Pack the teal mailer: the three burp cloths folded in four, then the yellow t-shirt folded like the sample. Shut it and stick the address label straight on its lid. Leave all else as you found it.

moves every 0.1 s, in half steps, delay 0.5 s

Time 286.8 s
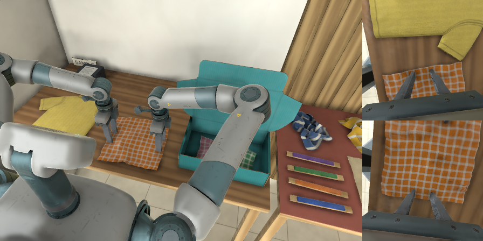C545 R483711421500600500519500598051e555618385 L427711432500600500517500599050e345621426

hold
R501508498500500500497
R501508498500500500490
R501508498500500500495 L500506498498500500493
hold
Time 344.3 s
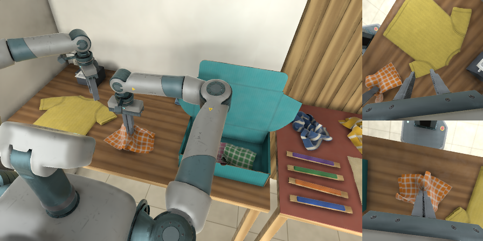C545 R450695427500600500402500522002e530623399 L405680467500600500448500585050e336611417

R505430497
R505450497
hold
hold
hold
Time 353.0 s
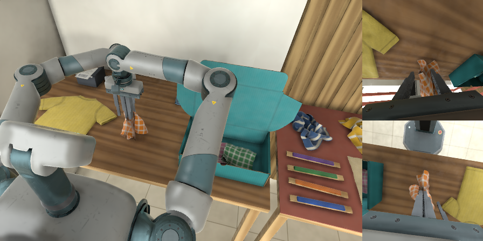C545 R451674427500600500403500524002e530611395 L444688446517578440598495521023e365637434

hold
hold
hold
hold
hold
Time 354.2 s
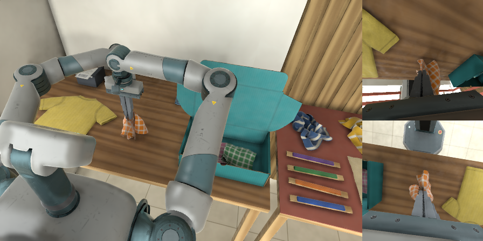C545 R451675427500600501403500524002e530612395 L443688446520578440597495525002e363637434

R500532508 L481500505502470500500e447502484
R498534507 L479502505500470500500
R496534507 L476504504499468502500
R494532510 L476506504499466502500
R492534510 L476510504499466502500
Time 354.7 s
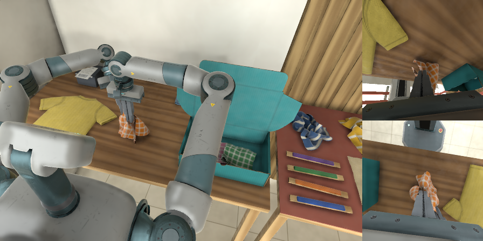C545 R451682429500600500403500524002e530617397 L440689448532578446589495546002e351637431

R490534511 L474512504499466502500
R488534511 L474514504499468502500e451500477
R488532509 L474514504499468504500
R487532507 L476512504501468504500
R487530507 L476510504501470504500
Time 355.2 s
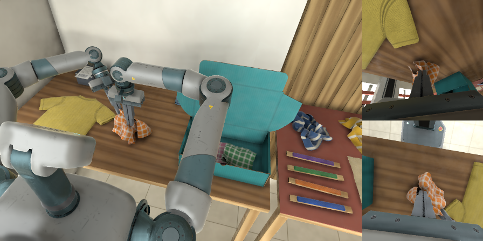C545 R450690431499600500403499524002e529621399 L435690450543578455576496565002e339637427

R487526507 L478508503500472502500
R487526507 L478508503500476502500
R487524507 L480508503502478501500
R487524505 L480506503503478503500
R487522505 L480506503503478503500
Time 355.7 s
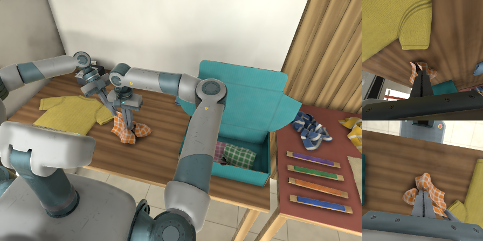C545 R447697434499600500403499524003e526626401 L429694451551579466559498581002e328637421

R487522505 L480506503500478502500
R487520505 L482506500500478502500
hold
R498506499 L492498500
hold
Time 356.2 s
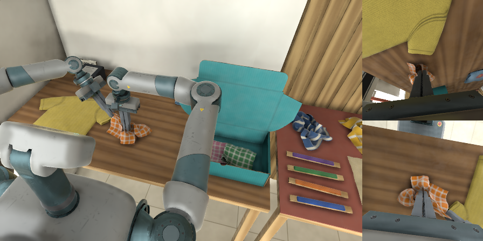C545 R444702436499600500403499524003e522629402 L425696452554580476544498590002e321637416

hold
hold
R503498497500502498512
R503498497500502498527
R503494497
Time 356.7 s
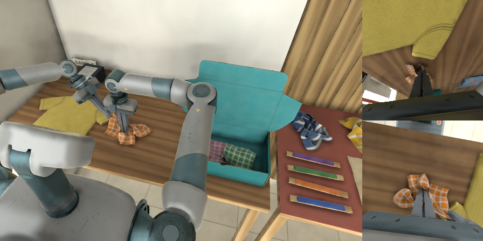C545 R441705437499600500403499524003e520631403 L423697452556581481535498594002e317638414

R503488497500502498504
R505474497500508498500e497480497
R509460496500516500505
R516448496500522500500
R522446497500524500500
R526458496500526502500
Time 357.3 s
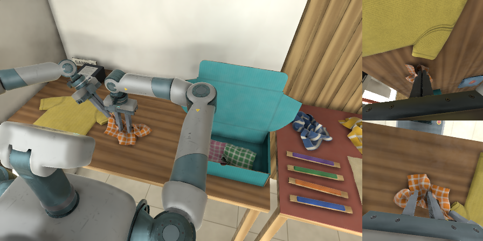C545 R442704437500600500403500524035e520631403 L422697452556581481535498594002e317638414

R528472495500528502503
R528484495501530504500
R530488495501530504500
R532490494501532504500
R533492494501532504503
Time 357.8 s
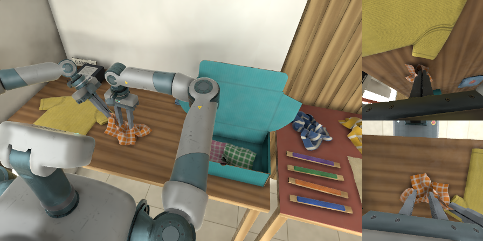C545 R445695437500600500408500538040e522624401 L422697452556581481535498594002e317637414

R534492496501532504500
R536492497501532504500
R538492497499530504500
R540494496499530504503
R542496494501530504500
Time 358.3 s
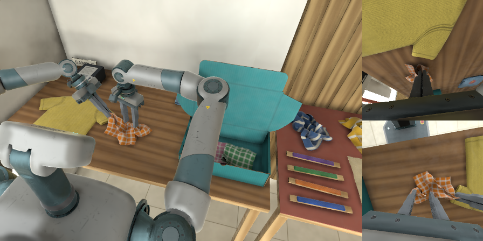C545 R451693436498600501418498558046e529622399 L422697452556581481535498594002e317637414

R544496495501532504500e542494479
R546496495501532506500
R546496495501530506500
R534498496501520504500
hold
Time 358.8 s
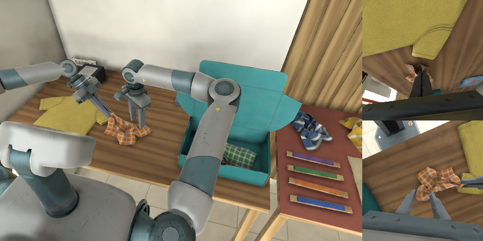C545 R459692436495600502434495575049e538622395 L422697452556581481535498594002e317637414

R506498499500504500500 L501498498
hold
hold
hold
R487504489498510499492
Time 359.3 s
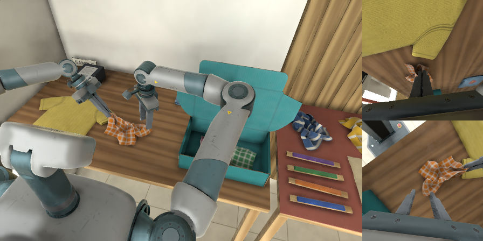C545 R466692435492600504448493585049e546621391 L423697452556581481535498594002e317638414

R470510480497520497483
R459516475497528495500
R458518473497530495491
R463522474497530497500
R467526475497530497491
R470528477497530497500
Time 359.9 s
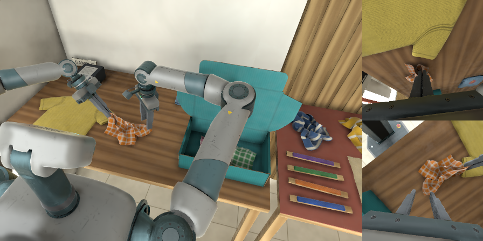C545 R465692435493600503451494587031e544620392 L423697452556581481535498594002e317638414

R472530478495530497496
R476532479497528497500
R481538480497526497500
R483542481499524496500e476512512
R487542482500524498500e480514511
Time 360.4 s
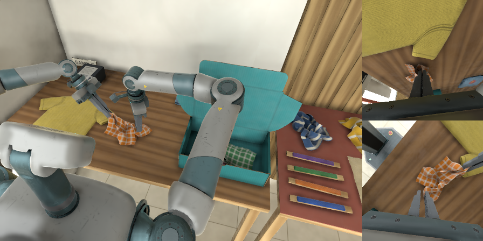C545 R457697430497600502471497596014e536620395 L422697452556581481535498594002e317638414

R493530487e487510507
R496516491500508500503
R499504496500502500503
R501500498500500500494
hold
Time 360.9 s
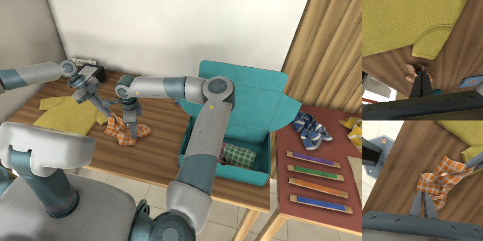C545 R452705426500600500491500600009e531621398 L422697452556581481535498594002e317638414

R501498498
hold
hold
R501504498
R501518498
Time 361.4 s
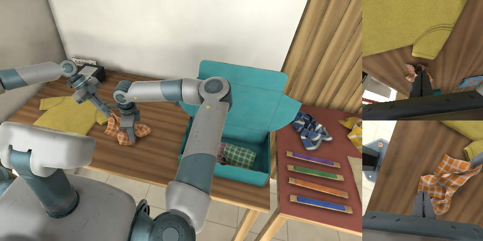C545 R451708425500600500496500600003e530622399 L422697452556581481535498594002e317638414

R501524498
R501520498
R501510498
R501508498
R505506488
R514504472
R522504455
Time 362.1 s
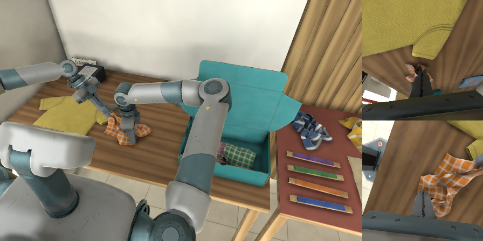C545 R451711425500600500496500600003e530624399 L423697452556581481535498594002e317638414

R528502446
R529502443
R529502443
R527502444
R527502444
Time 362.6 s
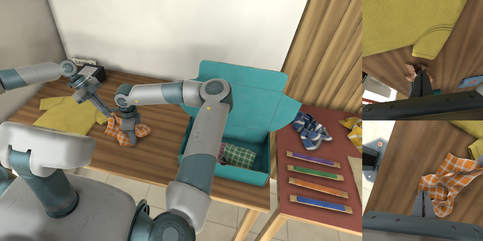C545 R453711422500600500496500600003e532623398 L422697452556581481535498594002e317638414

R527502444
R527502444
R529502441
R529502441
R525502451
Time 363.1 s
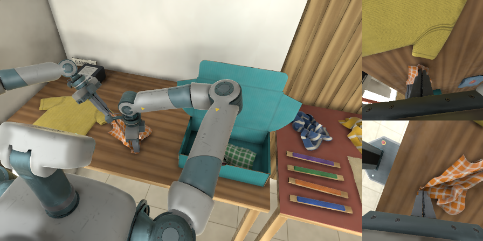C545 R458711411500600501496499600003e539622395 L423697452556581481535498594002e317638414

hold
R507498486
hold
hold
hold
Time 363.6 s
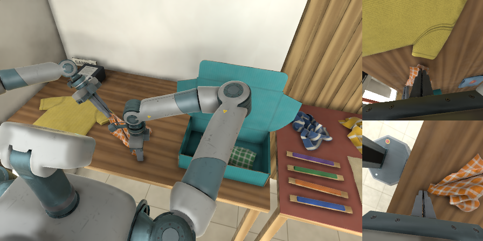C545 R463712400500600500496500600003e545621392 L423697452556581481535498594002e317638414

R503480503501500504506
R506462507503498505511
R508450515504496507500
R509450518506494507518
R508456525506492507500
R508462531508488506507
R509466537508486506500
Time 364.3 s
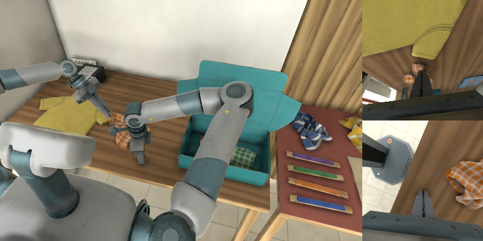C545 R464710399499600500496500600003e547620391 L422697452556581481535498594002e317638414

R509468543510486506508
R510470549510486506500
R509474555510486506507e518502489
R511480563510486506500e517508492
R511484563510486506500e513510495
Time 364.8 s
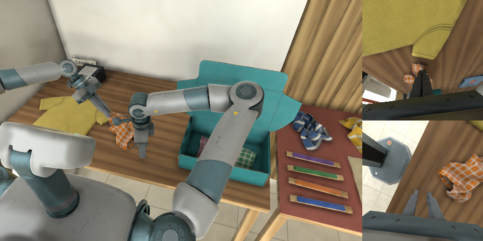C545 R466701404494600504490495599029e552617387 L422697452556581481535498594002e317638414

R509490547507490504500
hold
hold
hold
hold
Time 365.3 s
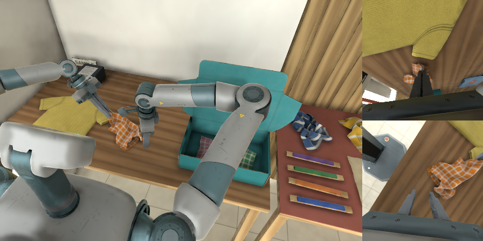C545 R468696416489599510480488597044e555618384 L422697452556581481535498594002e317638414

R498498500498512500500
R495498503496524501500
R493498504496536501500
R493498504494538501500
R493500504494540501500
R493500506494538501500
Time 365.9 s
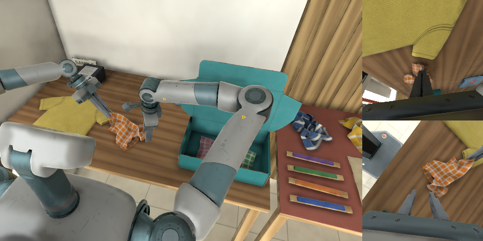C545 R468695421488599511477486596044e556619384 L422697452556581481535498594002e317638414

R493500506494538501500
R493500506496538501500
R493500506496540501500
R493500506494540501500
R493500506494540501500e481488507
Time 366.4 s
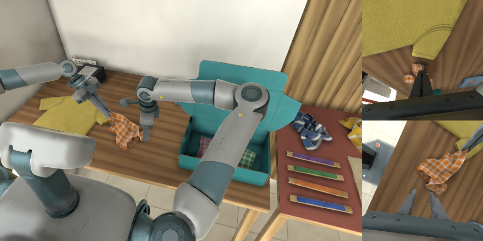C545 R467695422490599510502490599044e553617386 L422697452556581481535498594002e317638414

R493502506494538501500e481490507
R493502504494538501500
R495502503494538501500
R495500505494538501500
R495500505496538501500
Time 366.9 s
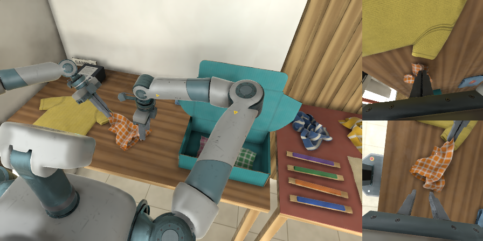C545 R465695424492599509530494595044e549616388 L422697452556581481535498594002e317638414

R493502506496540499500
R493504506495540497500
R493506506495542497500
R493508506495542497500
R491510506495542497500
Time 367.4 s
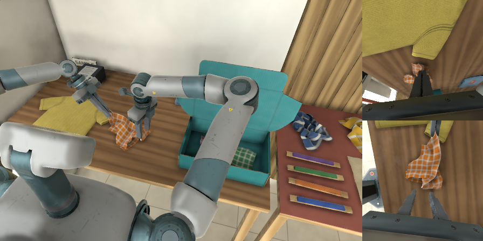C545 R464696425493600507556498583044e545614389 L422697452556581481535498594002e317638414

R491512506495540497500
R493514506495540497500
R495516505496542499500
R497518503496542499500
R499518502496540499500
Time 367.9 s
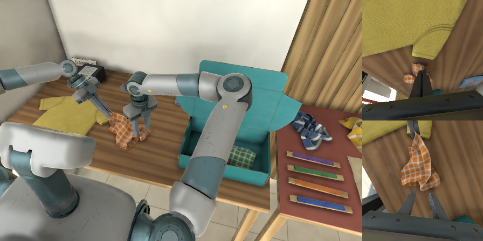C545 R462697427496600505578500563044e540613391 L422697452556581481535498594002e317638414

R498518500498528499500e482502509
R500520498
R501524498
R501526498500500500500
R501530498
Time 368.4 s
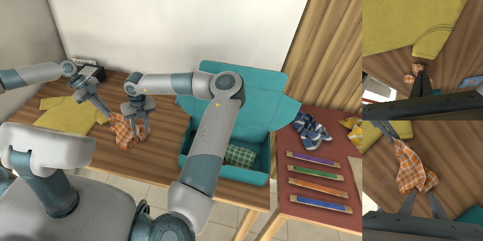C545 R460701429499600501593501537044e536613393 L422697452556581481535498594002e317638414

R501530498
R501520498
R501510498
hold
hold
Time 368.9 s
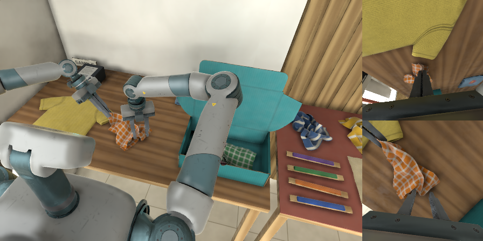C545 R460706429500600500596500528044e535615394 L423697452556581481535498594002e317638414

hold
R500500502500500500484
R499500504500500500460
R499500504500500500460
R499500502500500500494
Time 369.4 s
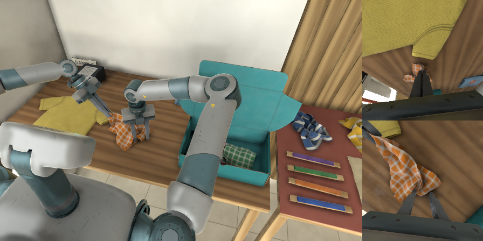C545 R460709429500600500596500528044e534617395 L422697452556581481535498594002e317638414

hold
hold
hold
hold
hold
hold
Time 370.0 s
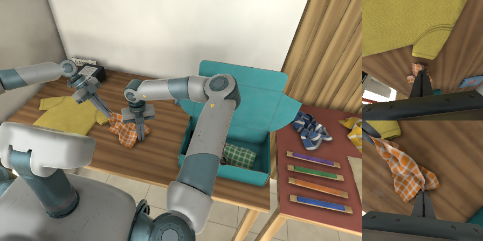C545 R460710430500600500596500528003e534617395 L422697452556581481535498594002e317638414

hold
R503484497500494500500 L501492494501498504500
R505470495500488500500 L500488492504496507500
R509458494500482500500 L499482488505496511500
R510456491500480500500 L501480485505496513500
R511456493500480500500 L500480484503496514500
R511458493500480500500 L500482484503496512500
R513458493500476500500 L498480482503496512500
R514462490500472500500 L497478480503496514500
